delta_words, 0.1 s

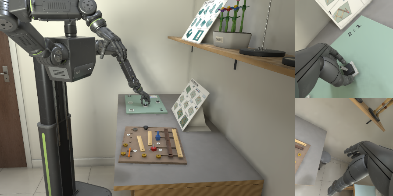R -132 127 921, 0 100 0, 95 0 -30, 81, tips 13 -10 103, 18 89 104, 3 90 105, -11 90 102, -24 88 86. L 3 622 1799, 0 100 1, -99 0 -14, 20, tips 13 -17 104, 12 -62 105, 5 -36 60, -8 -34 53, -18 -33 48. Base. Camera 657, 1 30 95, 100 -3 0

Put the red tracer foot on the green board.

R right 0 tipaway 0 L right 1 up 34 near 14 cw 2 close 1t500500500i500500500m500500501r500500502l500500501 B500500500
